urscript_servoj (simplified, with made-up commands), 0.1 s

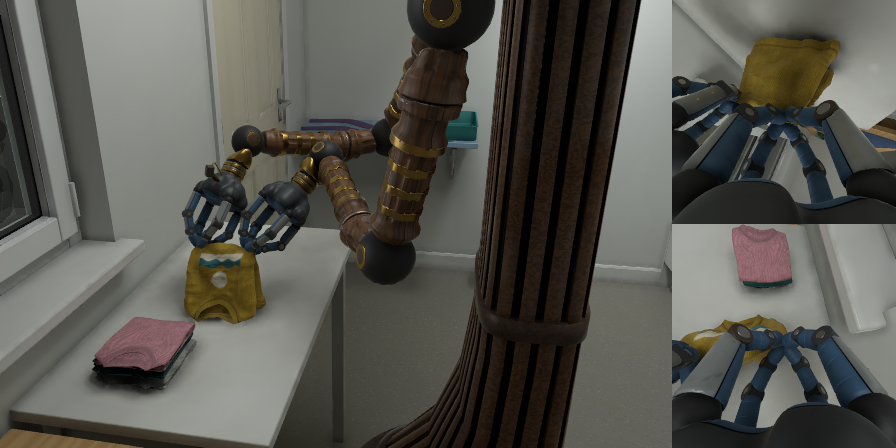R joints 64 34 -95 106 57 -61 87, 636 -19 950, 26 65 -71, 68 -65 -34, 6, tips 0 -14 175, 10 -1 173, 0 11 173, -12 2 174. L joints -11 9 -51 101 -47 -115 74, 511 -17 951, 55 56 -62, -60 -26 -76, 5, tips 0 14 176, 8 2 173, 0 -11 174, -13 -3 176. Torso joints 509. Base. Camera 85 1178 1521, 17 -91 -38, -98 -18 -1
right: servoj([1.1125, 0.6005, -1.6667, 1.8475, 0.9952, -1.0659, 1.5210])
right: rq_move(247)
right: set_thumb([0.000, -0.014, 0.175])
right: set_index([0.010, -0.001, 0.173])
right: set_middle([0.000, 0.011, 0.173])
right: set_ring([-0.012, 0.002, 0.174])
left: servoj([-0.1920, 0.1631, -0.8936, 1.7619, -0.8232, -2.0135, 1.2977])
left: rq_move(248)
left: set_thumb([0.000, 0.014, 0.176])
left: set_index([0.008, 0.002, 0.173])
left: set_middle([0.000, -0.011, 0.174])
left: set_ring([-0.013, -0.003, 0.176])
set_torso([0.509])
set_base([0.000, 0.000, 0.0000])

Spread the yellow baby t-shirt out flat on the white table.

right: servoj([1.1384, 0.6061, -1.6763, 1.8429, 1.0145, -1.0655, 1.4957])
right: rq_move(255)
right: set_thumb([0.000, -0.009, 0.172])
right: set_index([0.005, 0.000, 0.170])
right: set_middle([0.000, 0.005, 0.169])
right: set_ring([-0.005, 0.000, 0.170])
left: servoj([-0.3117, 0.1746, -0.7876, 1.7224, -0.8335, -2.0108, 1.3125])
left: rq_move(255)
left: set_thumb([0.000, 0.007, 0.172])
left: set_index([0.002, 0.000, 0.170])
left: set_middle([0.000, -0.002, 0.169])
left: set_ring([-0.001, 0.000, 0.169])
set_base([0.000, 0.000, 0.0003])
